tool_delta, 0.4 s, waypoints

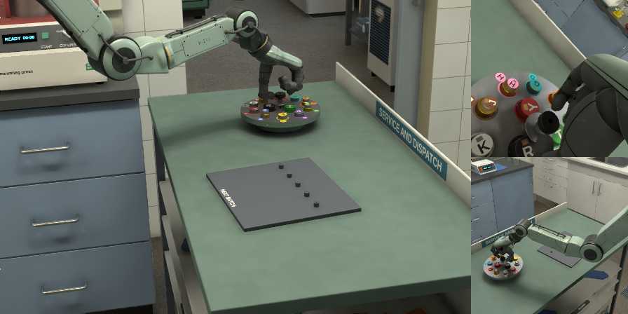R 102 683 1978, 2 100 2, 87 -3 49, 23, tips 23 27 129, 22 85 131, 8 52 88, -13 49 78. Base. Camera 1640, -1 39 92, 100 3 0

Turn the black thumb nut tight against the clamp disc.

R496489489500500500500t500500500i500500500m500500502r500499502
